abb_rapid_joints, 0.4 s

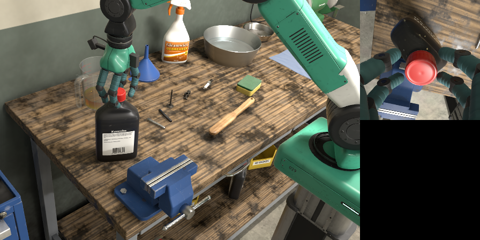R joints 58 41 79 0 60 103, 359 -478 214, 0 0 -100, -95 -32 0, 46, tips 19 -31 146, 18 31 146, -18 30 147, -18 -30 147. Torso joints 927. Camera 879 199 804, -60 -52 -61, -72 69 12
MoveAbsJ [58.0,41.3,78.8,0.0,60.0,103.2], vmax, fine, tool0;
g_MoveTo 45.6;
Set_thumb [18.5,-30.6,146.4];
Set_index [18.4,31.0,146.5];
Set_middle [-18.4,30.3,146.6];
Set_ring [-18.4,-30.3,146.6];
Set_torso [927.5];

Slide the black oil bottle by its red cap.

MoveAbsJ [58.1,41.3,78.5,0.0,60.2,103.1], vmax, fine, tool0;
g_MoveTo 44.3;
Set_thumb [18.8,-30.8,146.4];
Set_index [18.4,30.4,146.2];
Set_middle [-18.4,30.0,146.4];
Set_ring [-18.4,-30.2,146.4];
